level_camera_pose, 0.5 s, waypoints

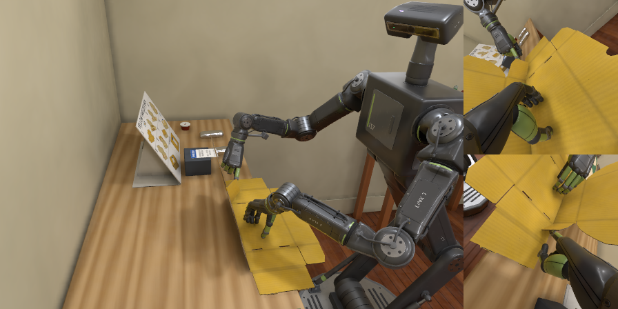R 10 722 1202, -29 91 30, -4 30 -95, 0, tips 31 81 91, 27 147 93, 5 40 64, -10 37 58, -21 38 55. L 109 747 899, -21 98 -4, 31 3 -95, 56, tips 15 -11 124, 21 -82 125, 4 -83 125, -12 -84 122, -27 -83 111. Base. Camera 1565, 1 47 88, 100 -2 0
R503681550471591530496530405000t500500500i500500500m500500500r500500500l500500500 L527687475479598496531503405056t500500500i500500500m500500500r500500500l500500500 B500500500

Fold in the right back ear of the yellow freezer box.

R519676540492593537468533411000t501500500i502497503m500499501r500500501l501500500 L528690474480598494531501405060t499499500i501490500m500499500l500497499
